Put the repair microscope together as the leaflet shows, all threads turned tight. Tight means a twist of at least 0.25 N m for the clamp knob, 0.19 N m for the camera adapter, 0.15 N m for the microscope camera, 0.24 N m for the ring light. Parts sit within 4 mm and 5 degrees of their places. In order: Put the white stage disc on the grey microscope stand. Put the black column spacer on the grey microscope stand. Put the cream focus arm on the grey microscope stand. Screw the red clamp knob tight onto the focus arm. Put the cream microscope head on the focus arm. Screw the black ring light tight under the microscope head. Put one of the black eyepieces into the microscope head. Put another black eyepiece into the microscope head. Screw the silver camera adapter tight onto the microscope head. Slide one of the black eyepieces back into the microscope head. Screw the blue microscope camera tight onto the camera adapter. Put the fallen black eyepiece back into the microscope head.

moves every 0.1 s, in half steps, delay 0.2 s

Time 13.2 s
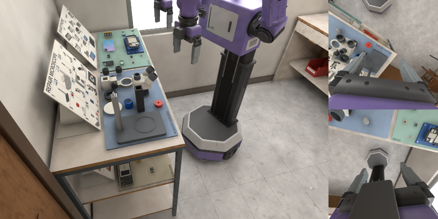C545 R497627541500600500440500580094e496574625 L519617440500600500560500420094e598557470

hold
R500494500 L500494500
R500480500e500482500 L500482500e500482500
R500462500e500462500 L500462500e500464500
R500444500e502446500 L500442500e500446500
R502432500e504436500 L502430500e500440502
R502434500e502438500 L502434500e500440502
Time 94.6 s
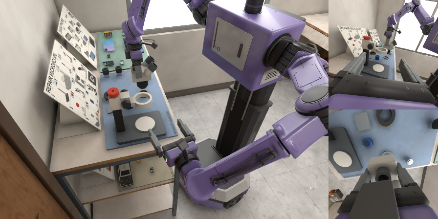C545 R467650466500600501475499597072e497549529 L499639369458500591591500542094e586586335

R516364385
R516384375
R517410361e509484396
R518440349e500500380
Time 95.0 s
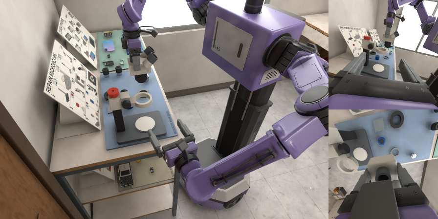C545 R468630449500600501475499597072e501543519 L499639369458500591591500542094e586586335

R519466337
R518488353
R518508387
R513514429
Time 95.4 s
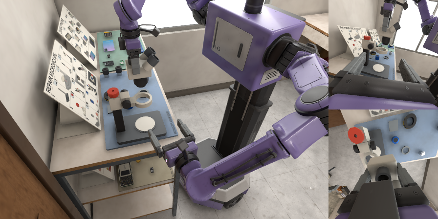C545 R470623425500600501475499597072e501543499 L499639369458500591591500542094e586586335

hold
R503502490
hold
hold
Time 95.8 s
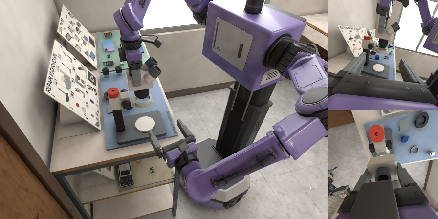C545 R472626416500600500475500597072e501546491 L499639369458500591591500542094e586586335

hold
hold
hold
hold
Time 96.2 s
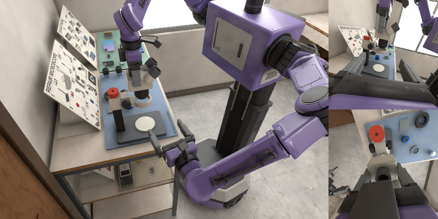C545 R472626416500600500475500597072e501546491 L499639369458500591591500542094e586586335

hold
hold
R504492502500500498500
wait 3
R504506502
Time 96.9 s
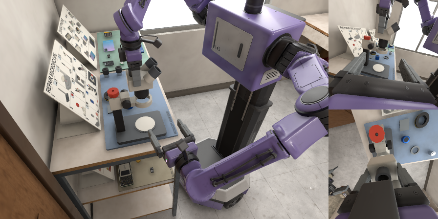C545 R472626416500600500475500597072e501546491 L499639369458500591591500542094e586586335

R504516500
R506526500500500498500
R504528500
R504530502e488514497
R502534502e486516495
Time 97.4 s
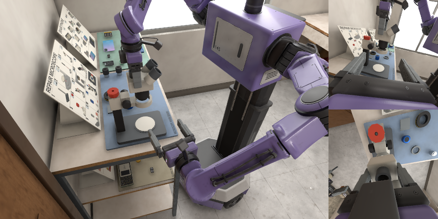C545 R472629416500600500475500597072e500547490 L499639369458500591591500542094e586586335

R502542502e484518493
R502548502
R504548502
R504538502
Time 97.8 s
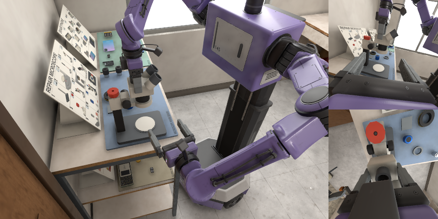C545 R472636416501600500475500597072e498549489 L499639369458500591591500542094e586586335

R504522502
hold
hold
hold
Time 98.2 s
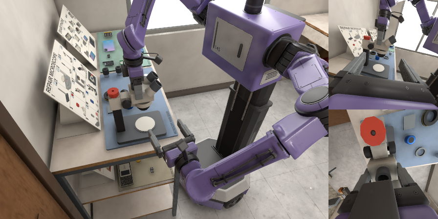C545 R472642416501600500475500597072e497551488 L499639369458500591591500542094e586586335

R502500502500500500516
hold
hold
hold
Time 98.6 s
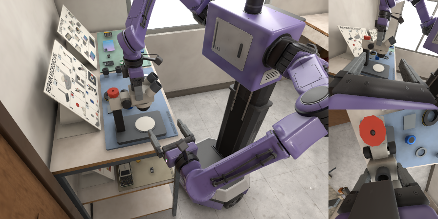C545 R472642416500600500475500597088e497551488 L499639369458500591591500542094e586586335

R500498500
R500474500
R500446500
R498426502
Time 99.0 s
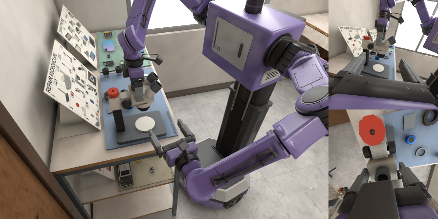C545 R472642416501600500475500597088e497551488 L499639369458500591591500542094e586586335

R490420505
R467430516500498500500e498490528
R438448530500496500500
R405470548500494500500
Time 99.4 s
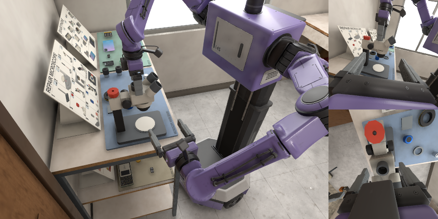C545 R472632417500600500475500597088e499547491 L499639369458500591591500542094e586586335

R381490564500494500500
R375514574500492500500
R384536580500492500500e453542541
R402562586500492500500e455544547
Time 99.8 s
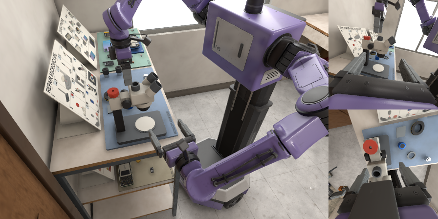C545 R458627424501600500472501596088e494551496 L499639369458500591591500542094e586586335

R422584591500492500500e456544551
R440606594500492502500e460544553
R451620597500492502500e464546554
R459628597500490502500e466550554
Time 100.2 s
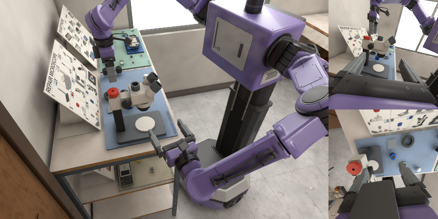C545 R442636437501600499468501595088e487557504 L499639369458500591591500542094e586586335

R461630598500490500500e467554550
R461630598500492500500e469558548
R461630598500492500500e471562544
R463628596500492502500e473566540
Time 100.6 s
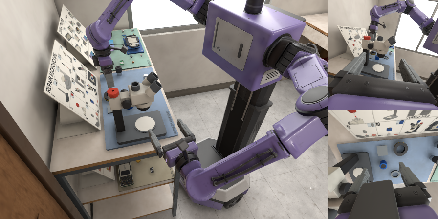C545 R435656452501600499463501593088e482566512 L499639369458500591591500542094e586586335

R466622588500492502500e476566532
R475602567e481558521
R485580543e485546509
R493550522
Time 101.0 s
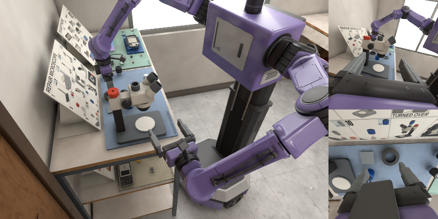C545 R430676466501600499459501591088e478576517 L499639369458500591591500542094e586586335

hold
hold
hold
hold
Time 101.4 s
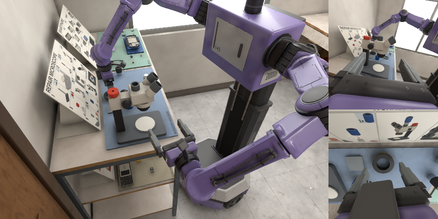C545 R428684470500600499458501591088e477579517 L499639369458500591591500542094e586586335

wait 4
R500500498
R498500498
hold
hold
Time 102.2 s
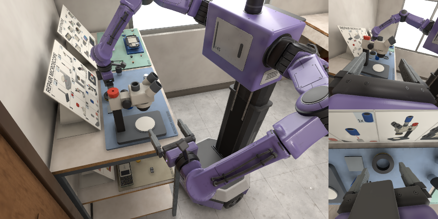C545 R428684470500600499458501591088e477579517 L499639369458500591591500542094e586586335

hold
hold
R500522500502500500500
R500544498
R500554498
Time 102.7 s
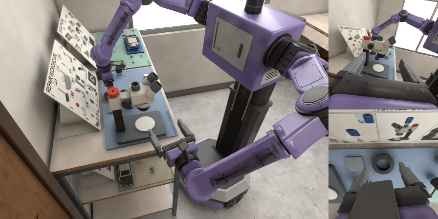C545 R428684470500600499458501591088e477580517 L499639369458500591591500542094e586586335

R500548498
R498532500
hold
hold
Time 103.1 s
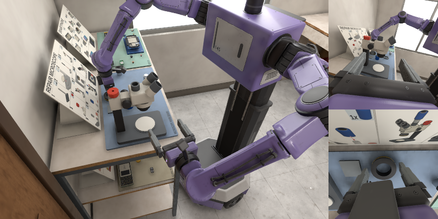C545 R428691469500600500458500591088e476583514 L499639369458500591591500542094e586586335

hold
hold
R500500500500498500479 L473534510500500500496
L447568520
L424598529
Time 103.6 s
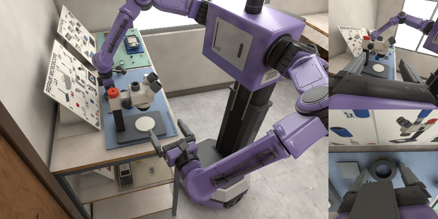C545 R428693469500600500458500591088e475585514 L499639369458500591591500542093e585587335

R498494500500500500500 L414610532
R492460497 L410614532
R488418495e511460519 L416608532
R478376493e515446521 L440580526
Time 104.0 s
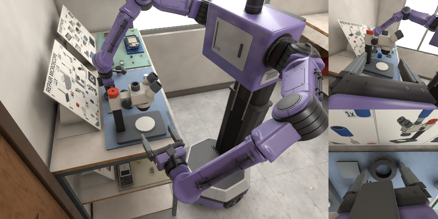C545 R428693469500600500458500591071e475584514 L488653373458500591591500542090e570600340

R470350492e519440521 L465546518500498502500
R464336492500500500495e521440513 L485518507
R463330489e522444505
R463330487e520450497
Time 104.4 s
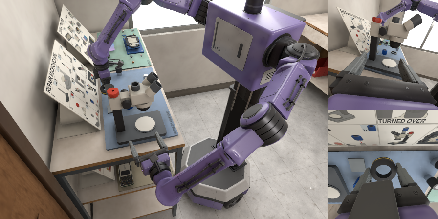C545 R424675468500600500458500591071e478575517 L479665377458500591591500542090e562611347

R465332482e519454487
R474346472
R487364459
R506392436
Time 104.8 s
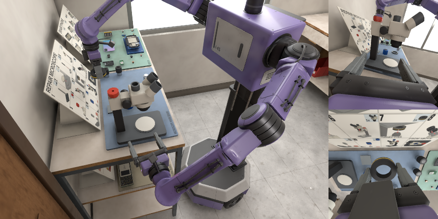C545 R418648466500600500458500591071e481568516 L478665377458500591591500542090e562611347

R524416415
R543444391
R561466372e515486427
R574484357e515492421
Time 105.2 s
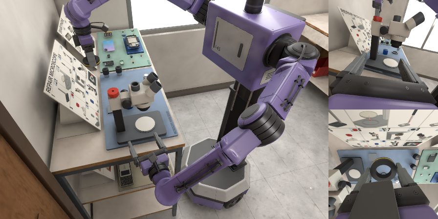C545 R419632457500600500458500591071e483563508 L478665377458500591591500542090e562611347

R582494351
R584498347
R587500345
R587502345
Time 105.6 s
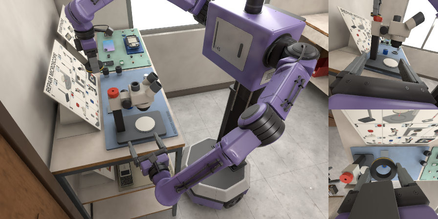C545 R430629435500600501458499591071e486562494 L478665377458500591591500542090e562611347

R587500345
R586502347
R586506351
R583518365
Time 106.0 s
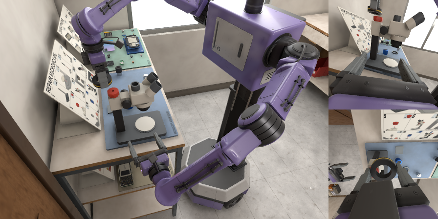C545 R443629411500600501458499591071e492565477 L478665377458500591591500542090e562611347

R582536383
R578560409e532556436
R575584435
R571612463
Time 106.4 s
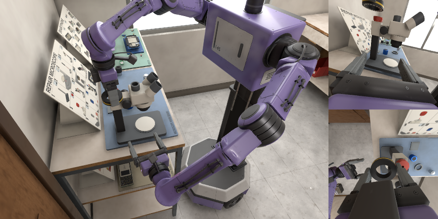C545 R456632391500600501458499591071e499575461 L478665377458500591591500542090e562611347

R567632486
R566648504
R561648512
R545612513
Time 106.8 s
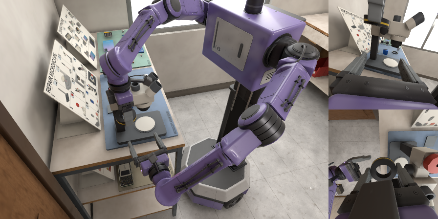C545 R467649384500600501458499591071e500578459 L478665377458500591591500542090e562611347

hold
hold
hold
hold
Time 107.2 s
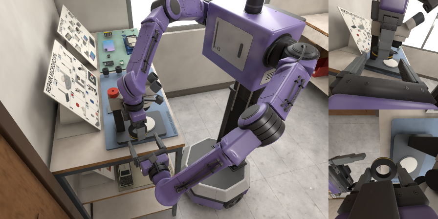C545 R474666386500600500458500591071e500579459 L478665377458500591591500542090e562611347

hold
hold
L491500519
L481500539
L474500556
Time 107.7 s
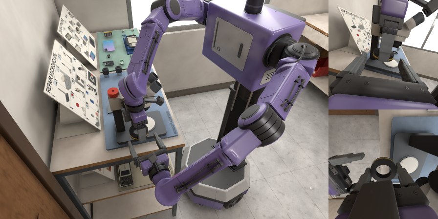C545 R474666386500600500458500591071e500579459 L478665377458500591591500542090e562611347

L474500558
L476500553500500498500
L483500541
L488500525
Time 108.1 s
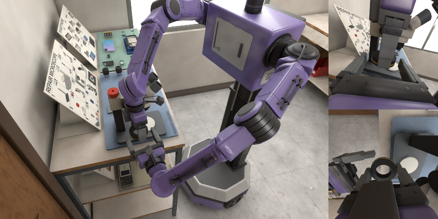C545 R474666386500600500458500591071e500579459 L474665386458500591591500542090e559610349

hold
L498498506
R500500500
hold
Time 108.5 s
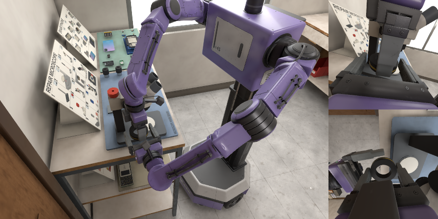C545 R474666386500600500458500591071e500579459 L473665389458500591591499542090e558610350

hold
L500500500500500500460
L500500500500500500460
L500500500500500500460
L500500500500500500490
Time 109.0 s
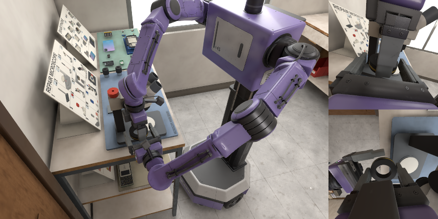C545 R474666386500600500458500591071e500579459 L473665389458500591591499542074e558610350

L500500500500500500490
L500500500500500500490
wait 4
R502498500500498500523
hold
hold
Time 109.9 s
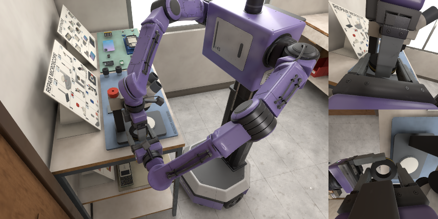C545 R474666386500600500458500591091e500579459 L473665389458500591591499542071e558610350

hold
R500482502
R500450500500502500500
R500410500500504500500e503456518
R500370500500508500500e507442522
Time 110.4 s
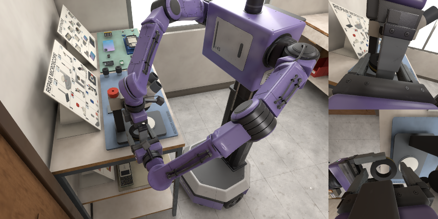C545 R474666386500600500457500590094e500579459 L473665389458500591591499542071e558610350

R500348502500510500500
R500334504500512500500
R501344516500512500500 L504506530
R500366534500512500500 L511516581
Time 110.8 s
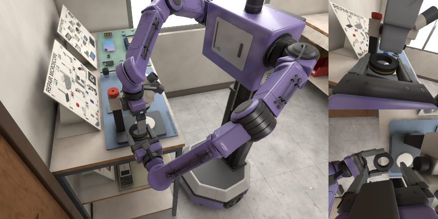C545 R474649386500600500460500592094e501571462 L473665389458500591591499542071e558610350

R498402564500512500500 L517526629
R495444598500512500500e492422590 L521530658e479486519
R494482626500512498500e487424609 L518522652498500500500
R494512644500512498500e484432621 L510508621
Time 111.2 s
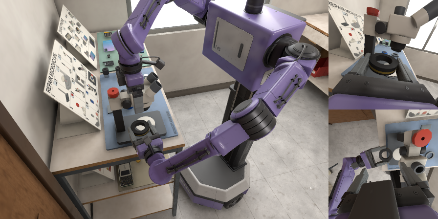C545 R474626391499600500467500594094e503556471 L474668400458499591591499542071e556609351

R495530630500510498500e487450607 L503496580
R498542596e487472575
R500550556502504500500e487492537 L501494518
R500556524 L500498504
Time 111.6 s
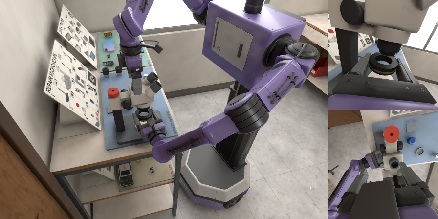C545 R472627412500600499473501596094e501547488 L475669419458500591591500542071e553607354

R501558508
R500558504
R500552502
R500544502
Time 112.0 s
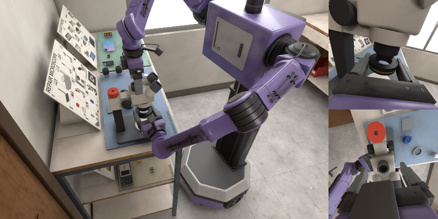C545 R472635416500600500474500597094e499548489 L475669420458500591591500542071e553607354

R500532500
hold
hold
hold
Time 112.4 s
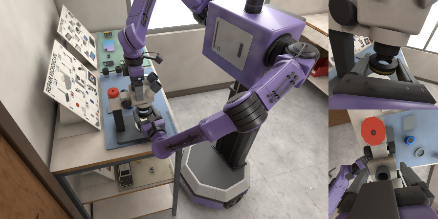C545 R472642416500600500474500597094e498550487 L475669420458500591591500542071e553607354

hold
hold
R502500500500500500460
R502500500500500500460
R502500500500500500460
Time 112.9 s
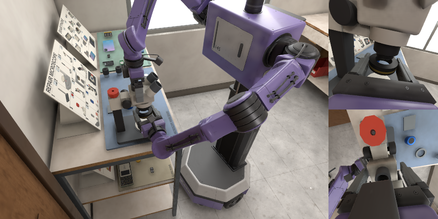C545 R472643416499600500474500597094e498550487 L475669420458500591591500542071e553607354

R500500502500500500490
R500500502500500500490
R500500502500500500490
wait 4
L500492500
L500486500
L500478500
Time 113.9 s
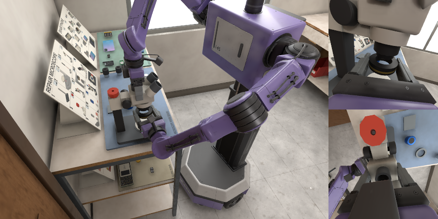C545 R472643416499600500474500597072e498550487 L475669420458500591591500542071e553607354

L502476500
L500476500
L500478500
L500480502
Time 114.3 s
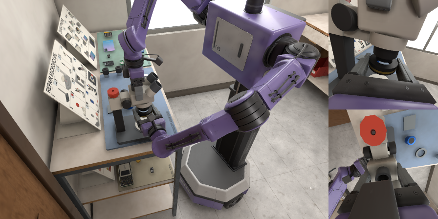C545 R472643416499600500474500597072e498550487 L475666420458500591591500542071e553604353

L500490502500496500500
L498494500500484500500
L498496498500470500500
L496496498500460500500
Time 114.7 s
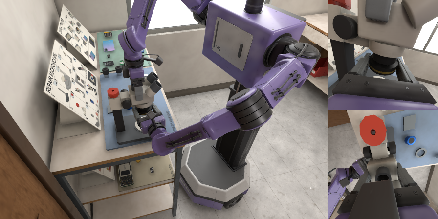C545 R472643416500600500474500597072e498550487 L475664420457501590590499543071e554603352

L496496498500454500500
R502500500 L496496498502454502500
L498496498502452500500
L498496498502452500500
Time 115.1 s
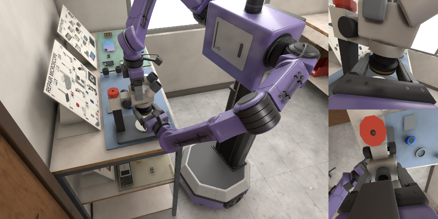C545 R472643416500600500474500597072e498550487 L475664420439501579579500561071e560604347

L498498496500456500500
L500500498500468500500
L500504498
L502504500
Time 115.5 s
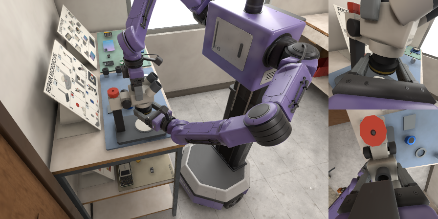C545 R472643416500600500474500597072e498550487 L474664419421500561561500579071e566610343

hold
hold
hold
hold
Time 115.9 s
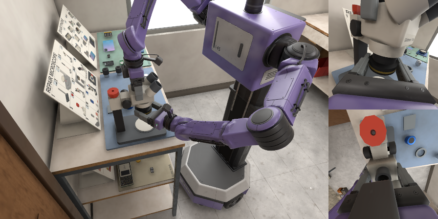C545 R472643416500600500474500597072e498550487 L474664419418500557557500582071e567611343

hold
hold
L502504500500500500510
L502504500500500500507
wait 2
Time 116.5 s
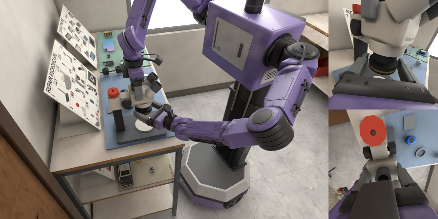C545 R472643416500600500474500597072e498550487 L474664419418500557557500582080e567611343

L502500502500510500500
L502498502500528500500e477474510
L504496502500546502500
L506498502500558500500
